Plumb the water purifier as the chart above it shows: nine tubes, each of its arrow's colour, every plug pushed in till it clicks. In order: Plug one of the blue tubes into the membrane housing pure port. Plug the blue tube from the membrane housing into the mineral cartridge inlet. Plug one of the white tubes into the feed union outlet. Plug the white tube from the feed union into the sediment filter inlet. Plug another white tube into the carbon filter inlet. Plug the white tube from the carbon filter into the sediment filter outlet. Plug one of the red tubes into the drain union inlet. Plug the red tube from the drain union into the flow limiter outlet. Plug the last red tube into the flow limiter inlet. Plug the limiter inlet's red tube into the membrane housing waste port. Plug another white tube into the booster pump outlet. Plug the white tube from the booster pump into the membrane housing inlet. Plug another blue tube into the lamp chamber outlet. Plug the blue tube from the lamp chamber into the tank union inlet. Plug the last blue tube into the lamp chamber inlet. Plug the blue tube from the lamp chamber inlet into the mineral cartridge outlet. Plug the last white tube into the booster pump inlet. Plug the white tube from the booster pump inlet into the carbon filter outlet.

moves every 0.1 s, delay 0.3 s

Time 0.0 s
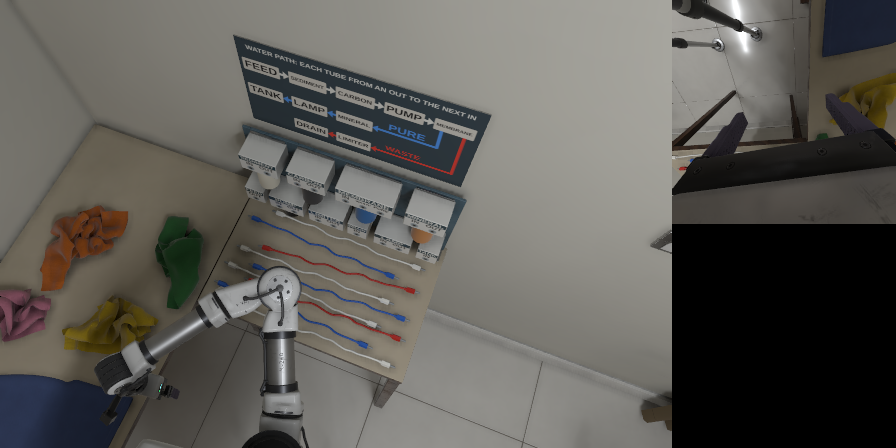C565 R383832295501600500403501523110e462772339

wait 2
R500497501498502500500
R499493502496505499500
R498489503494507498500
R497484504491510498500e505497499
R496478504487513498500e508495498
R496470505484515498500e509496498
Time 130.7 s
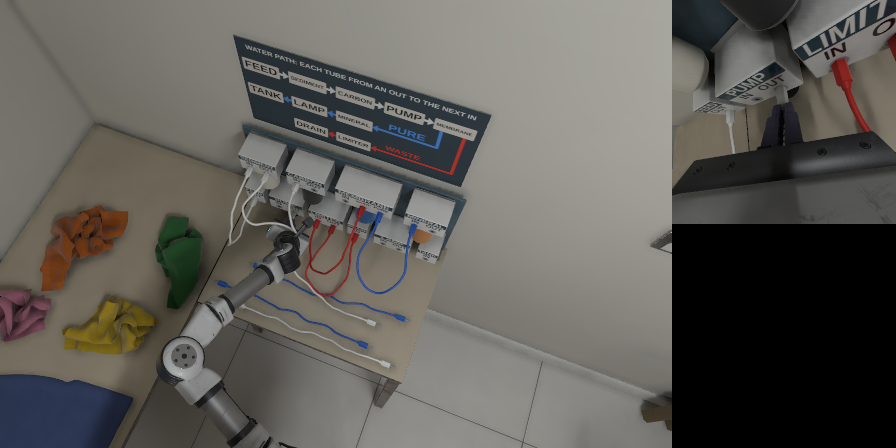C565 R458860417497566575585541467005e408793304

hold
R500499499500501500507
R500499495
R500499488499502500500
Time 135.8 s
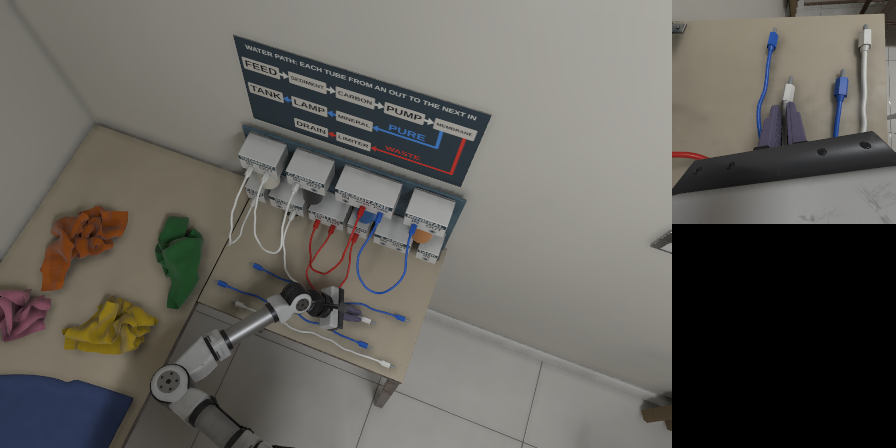C565 R508877350571570497496500400005e396827295

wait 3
R500496499500499500500
R499489499500497500500
R495478499500494499500
R490470498500490499500
R484461498500486499500
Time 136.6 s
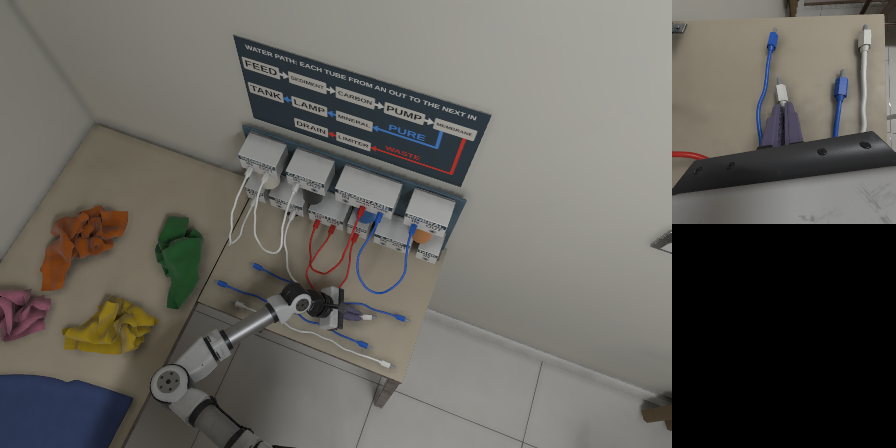C565 R508876350571570498497500400005e396825294

R479455498500483499500
R477453500500482499500e486457467
R476453501500482499500e489458466
R476454503500482500500e492464467
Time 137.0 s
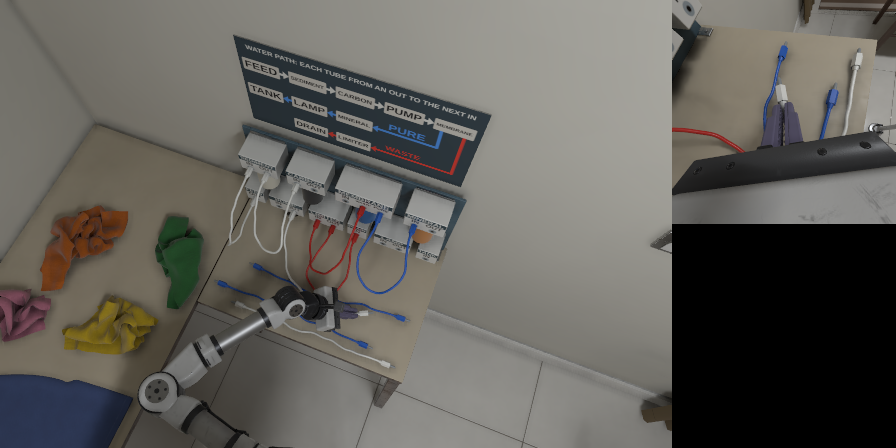C565 R503862349571570510514500401005e390814285

R477455506500482500500e496464469
R478457510501482499500e501463472
R480458513501483499500e504465477
R484461516500483499500e505475487
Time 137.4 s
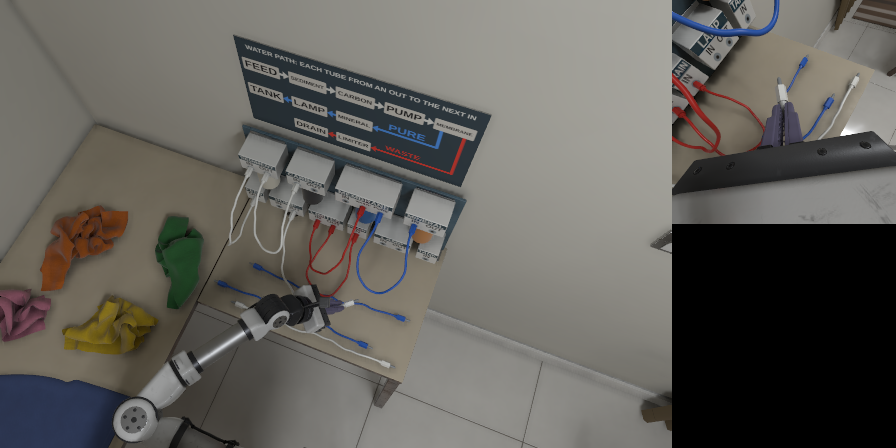C565 R494844349567569527537500407005e387800274

R488465520500482499500e505486498
R491470526501481500500e506491508
R496474531501482500500e509491518
R503480538500482500500e513494532
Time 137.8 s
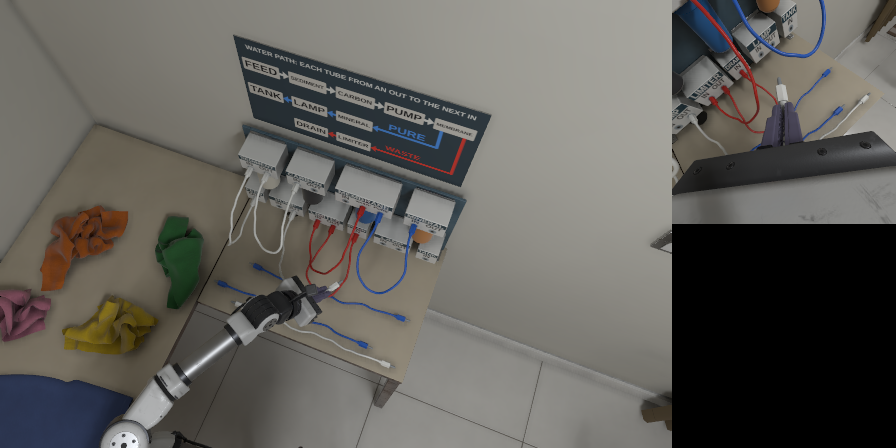C565 R485825355557568545562500422005e388785265

R508486543500482500500e517501543
R513492547501483500500e521507550
R516495548501485500500e524510551
R515498544501488500500e525510546
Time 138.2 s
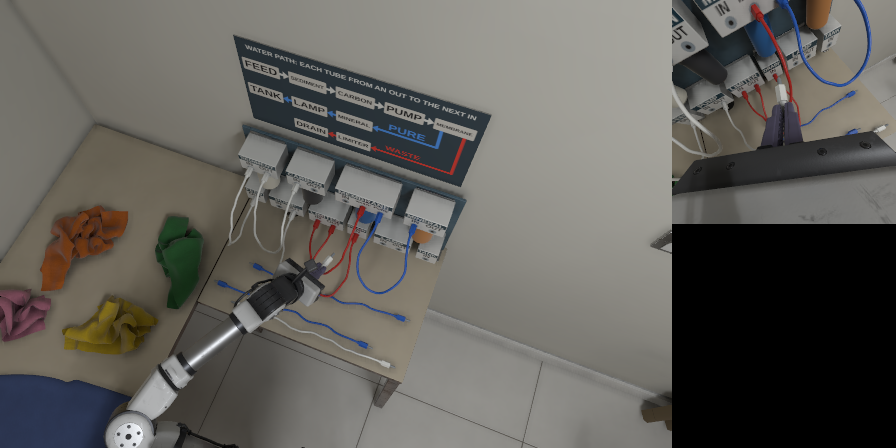C565 R484814370543568559581500441005e393784277

R513500536501491500500e523503534
R509501525500494500500e517498521
R505501515500496501500e511498512
R502501507e505499505
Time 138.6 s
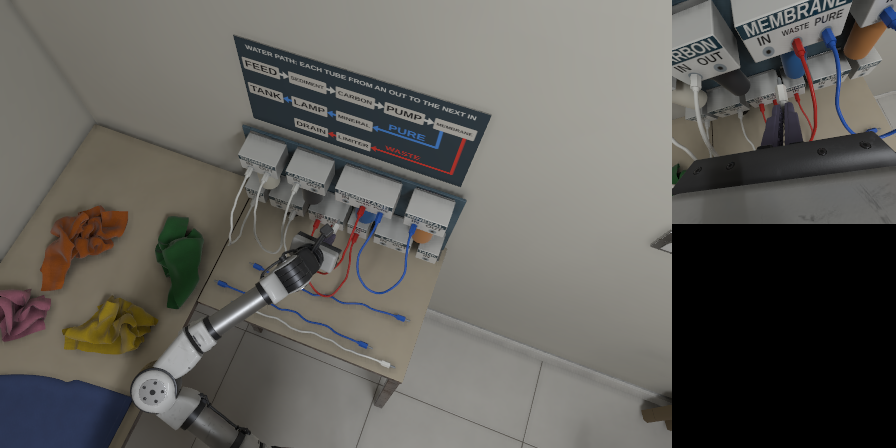C565 R490812389531568567591500458005e403787296

hold
hold
hold
R502501503499500500500
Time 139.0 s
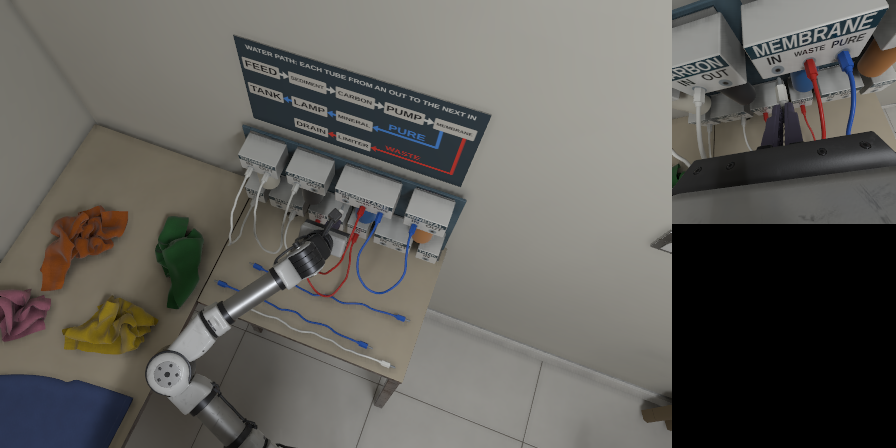C565 R492813395527568568593500463005e406786299

R503502506
R504501508499500500500
R504500508
R503500509
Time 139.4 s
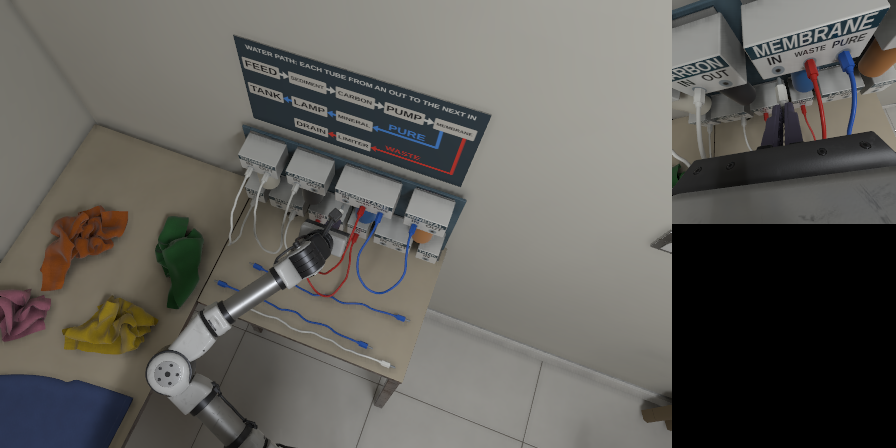C565 R492813396527569568593500463005e407786300

R504500509
R505500511
R505500513
R505501513
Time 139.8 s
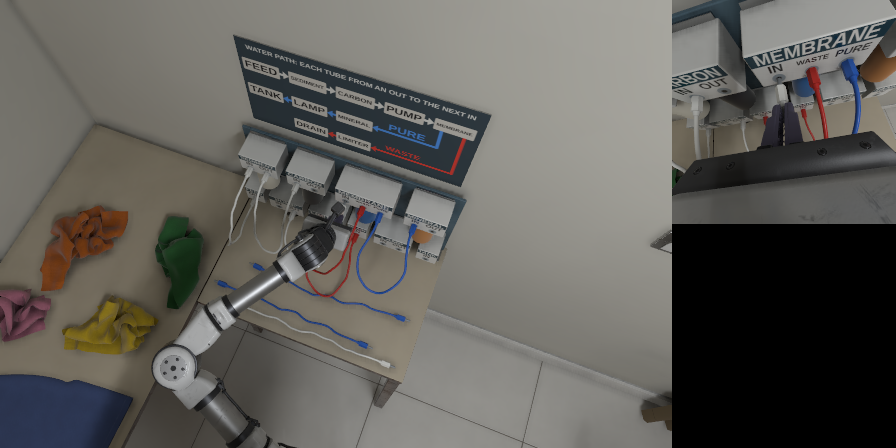C565 R494813399527569567593500463005e409786302

R506500514
R505501513
R505501512
hold
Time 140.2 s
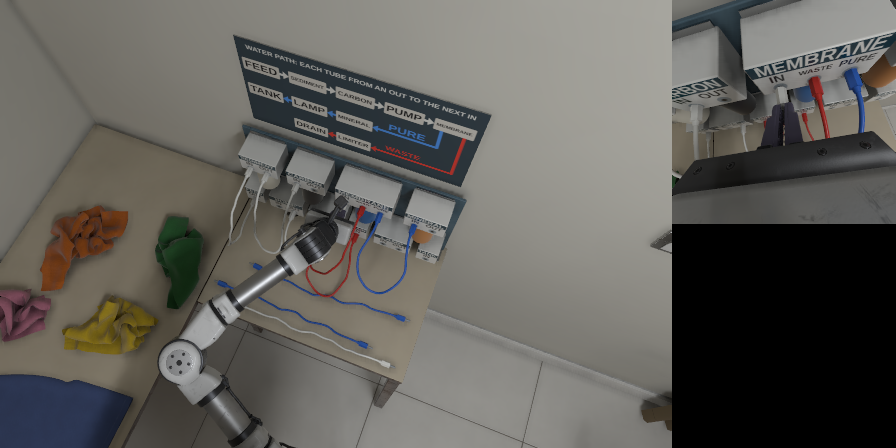C565 R495813402527570567593500463005e412787305

hold
R501503504
R499503498502500499515
R499502498
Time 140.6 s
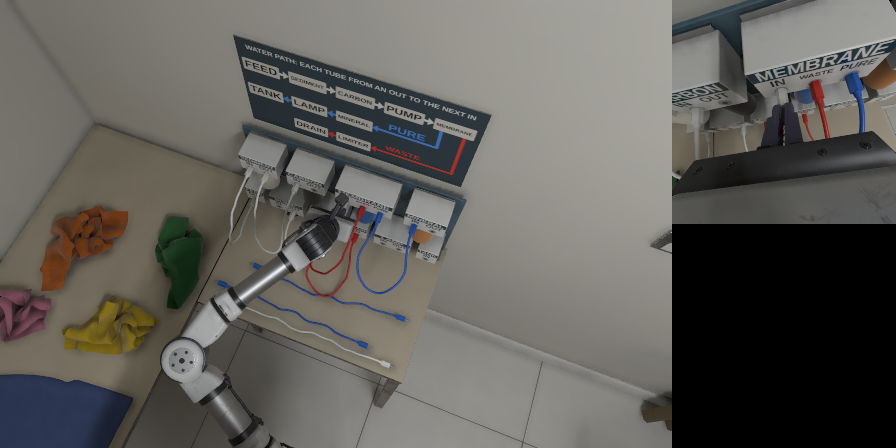C565 R495812403526571566593500463005e413786306

hold
hold
hold
hold
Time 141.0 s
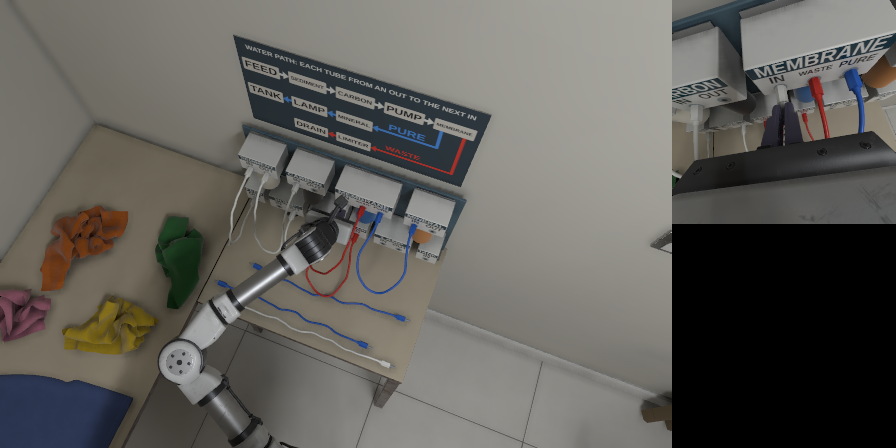C565 R495813402526570567593500463007e411786305

R500499499500500500510
R498497496500501500500
R495493491500503500500
R489489482499506501500
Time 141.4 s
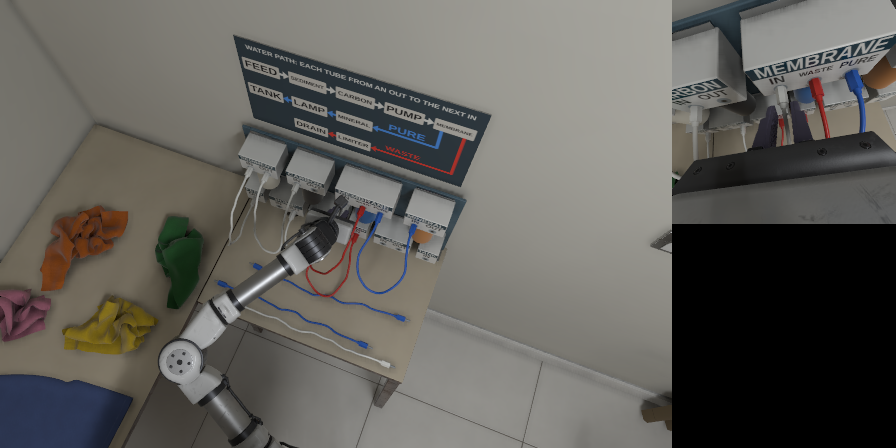C565 R495813402527569567593500463027e411787305

R485488472497509502500
R484494460496513502500
R487503451496516502500
R494513448497518501500
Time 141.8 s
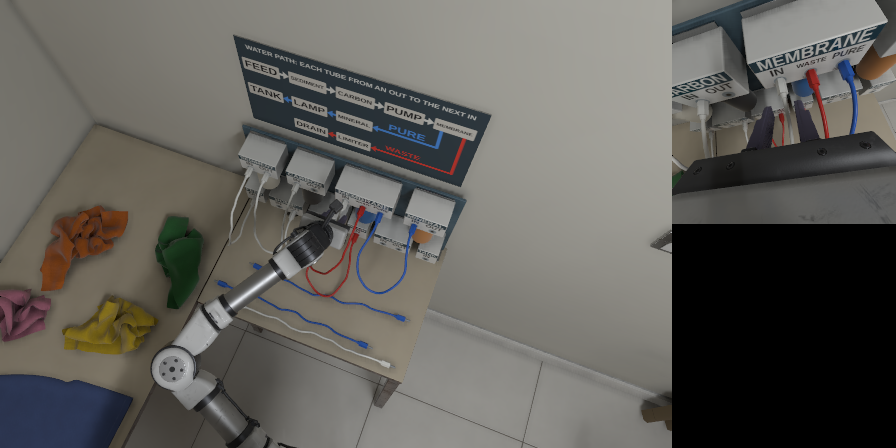C565 R491809395531571563590500456030e406787299

R502522449498519501500
R510530452499519501500
R516534455499518500500
R520537459499518499500
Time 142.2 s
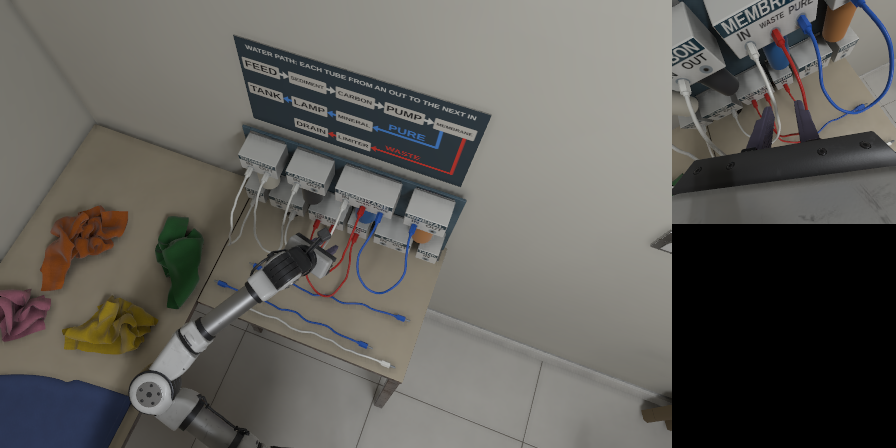C565 R488812376542574553578500438030e397792291

R523539464500518499500
R525542469501517499500
R527543474501517499500
R529544480500516498500
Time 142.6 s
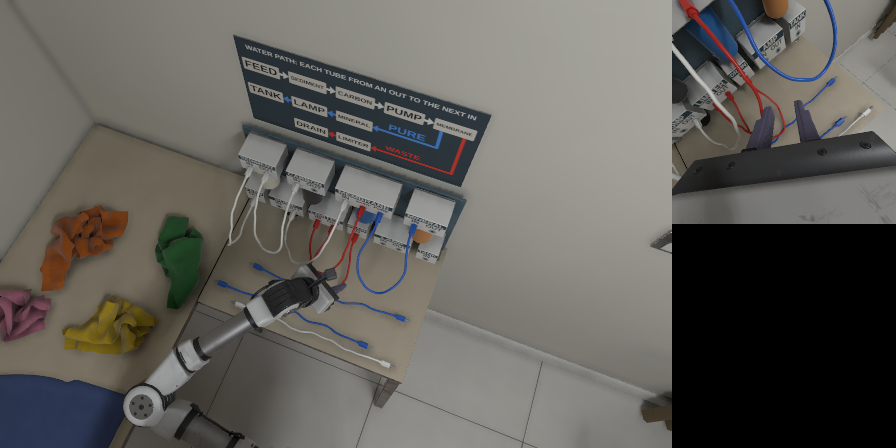C565 R495826358554574540559500419030e391804285

R530545485500515498500
R531545491500514498500
R531544497500513499500
R527540503500510499500
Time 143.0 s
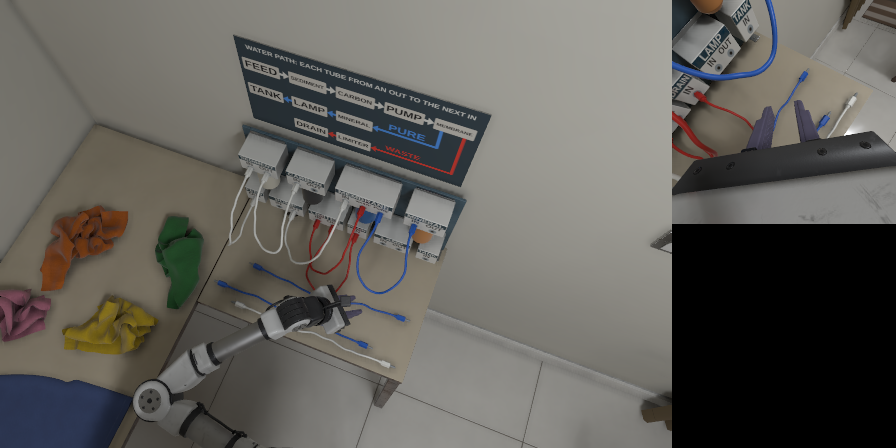C565 R506845348564572527538500408030e391818288

R522533506500508499500
R515522506500505500500
R509514505500503500500
R504506503
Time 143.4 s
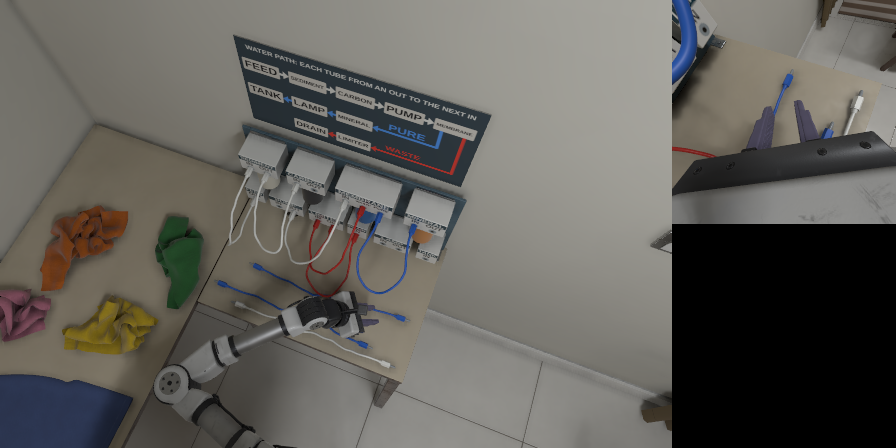C565 R519863347569571515522500402030e398830296

hold
hold
hold
R500500500
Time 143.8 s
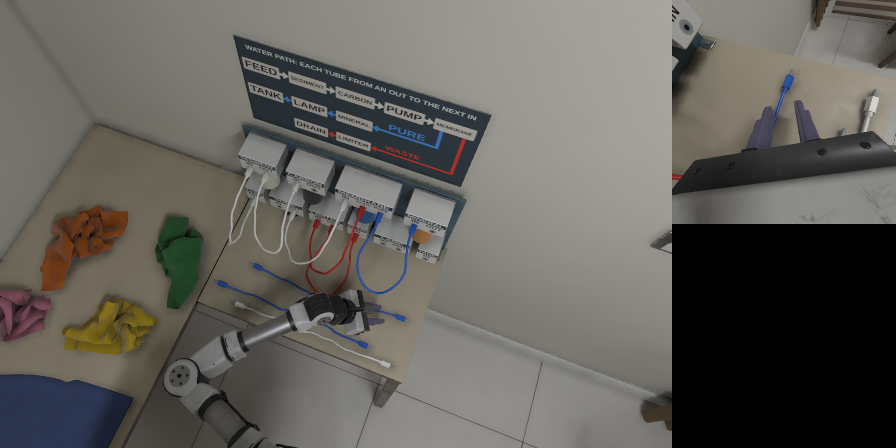C565 R522868349570570512518500402030e401834300

R502501500
R504503501
R510506503
R516509505500501501500
R519513506
R518516505
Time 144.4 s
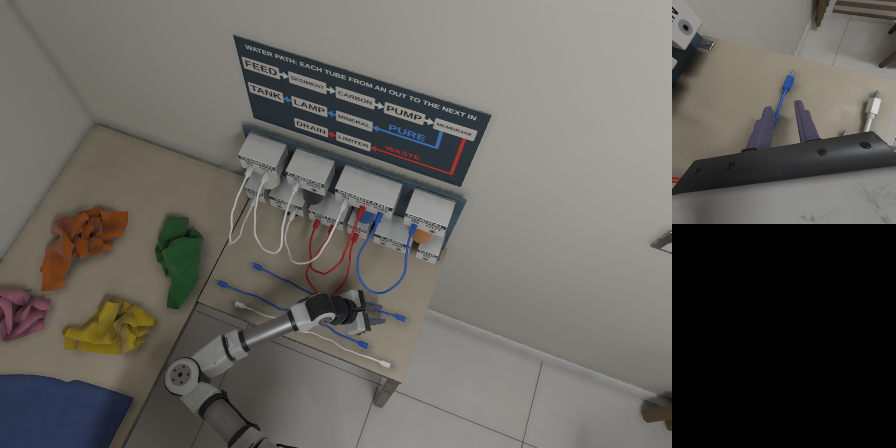C565 R523869349570570512518500402030e402835301

R513515503
R507512502
R503507501
hold
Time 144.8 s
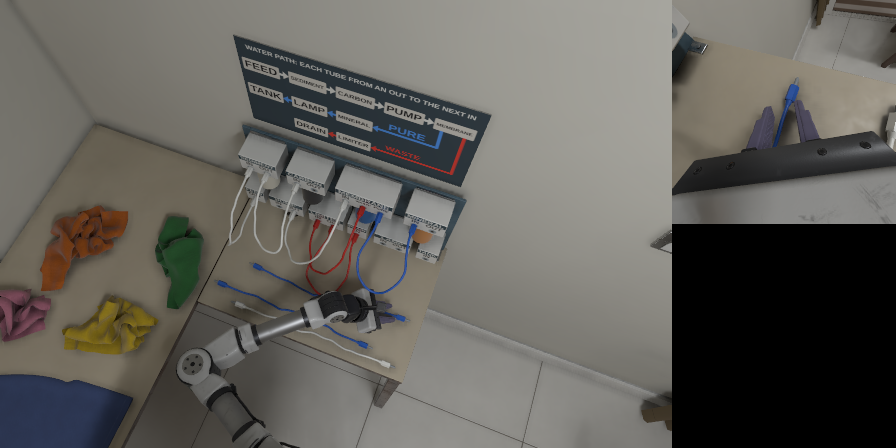C565 R531875352569571512517500401030e408836306

hold
hold
R500501500500500500471
hold
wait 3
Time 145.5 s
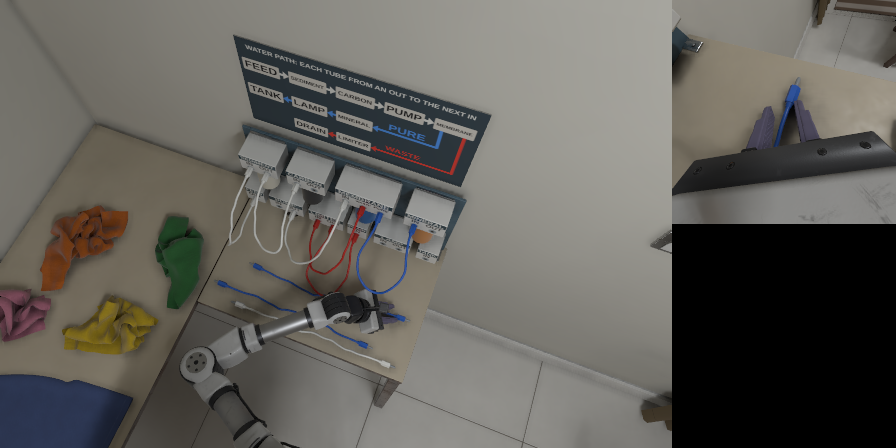C565 R532877352570571512517500401030e409838307

hold
hold
hold
hold
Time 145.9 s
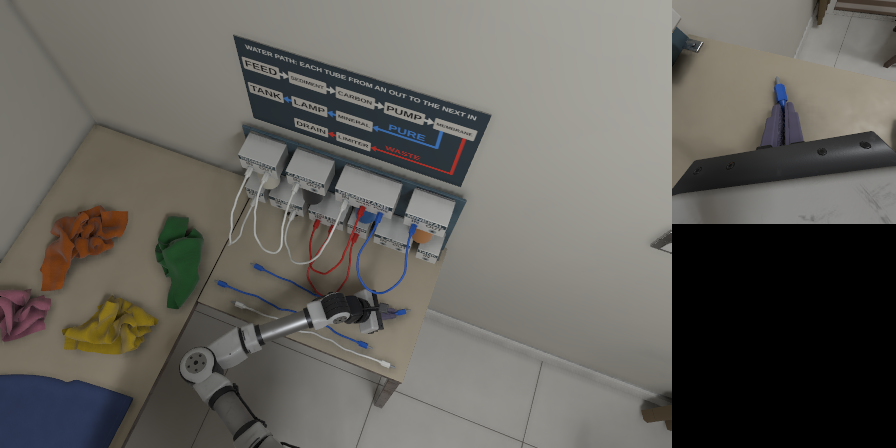C565 R532877352570571512517500401005e409838307

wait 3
R501496498500499500500
R500490495501497500500
R499483493502493500500
R497480493503488499500
R497482496504485500500
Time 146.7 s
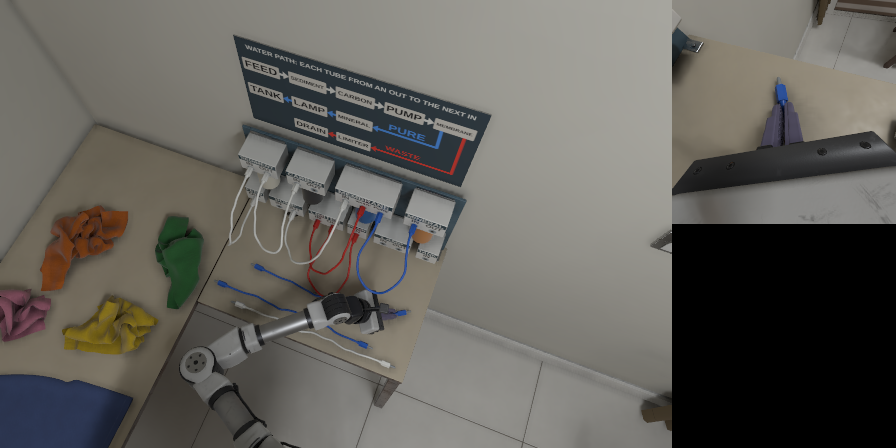C565 R532876351569571513518500402005e409838307

R497487501505483501500
R498493506507483501500
R499497510508483502500
R500498514507483503500
